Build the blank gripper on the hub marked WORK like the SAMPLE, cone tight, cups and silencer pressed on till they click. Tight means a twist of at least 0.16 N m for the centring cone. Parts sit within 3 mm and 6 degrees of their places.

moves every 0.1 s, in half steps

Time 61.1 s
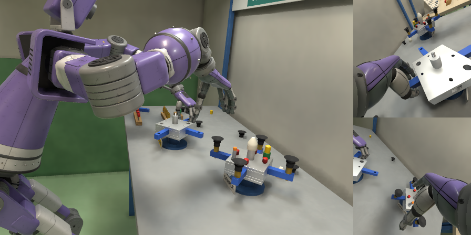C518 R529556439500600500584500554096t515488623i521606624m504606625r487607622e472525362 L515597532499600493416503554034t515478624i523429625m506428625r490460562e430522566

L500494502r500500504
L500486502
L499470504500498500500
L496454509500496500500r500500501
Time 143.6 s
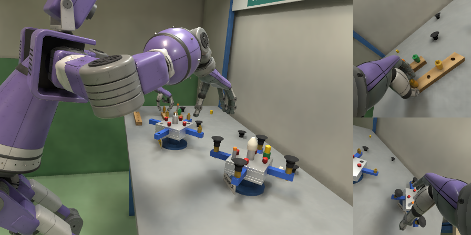C518 R529556439500600500584500554096t515488623i521606624m504606625r487607622e472525362 L489607615500600500401500486034t515478624i523429626m506428625r490460566e402539582

hold
Lt500499500i500503500m500502500
Lt500495500i500506500m500505500
Li500506500m500505500
Lt500495500i500507500m500505500
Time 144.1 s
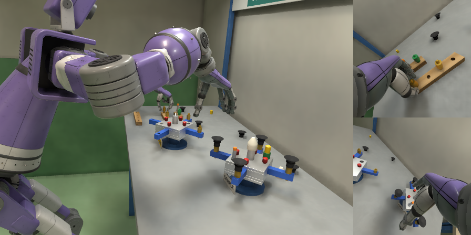C518 R529556439500600500584500554096t515488623i521606624m504606625r487607622e472525362 L489607615500600500401500486026t515474624i523434626m506433626r490460566e402539582

Lt500496500i500507500m500505500
Lt500496500i500507500m500505500
Lt500496500i500507500m500506500
Lt500496500i500507500m500506500
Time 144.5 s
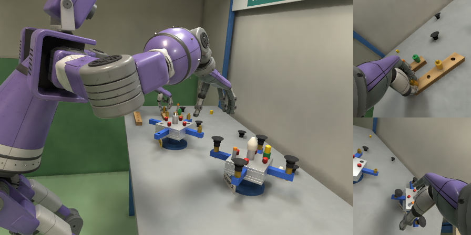C518 R529556439500600500584500554096t515488623i521606624m504606625r487607622e472525362 L489607615500600500401500486015t515470625i524441626m506439626r490460566e402539582

Lt499500500i500502499m500506500
Lm500506500
L500500500t500497499i500502498m500501499
L500492500t501490498i499507499m500502499
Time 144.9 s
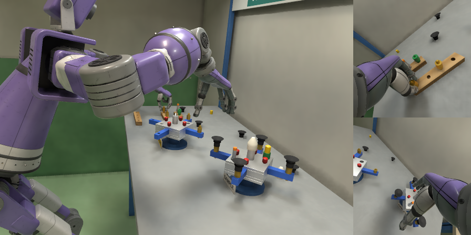C518 R529556439500600500584500554096t515488623i521606624m504606625r487607622e472525362 L489607615500600500401500486013t515471625i524443625m506444626r490460566e402539582

L500480498t502486496i499509498m500503497r500500497
L499464496m500505498
L498452490m500505497r500500497e485464509
L496444468r500500497
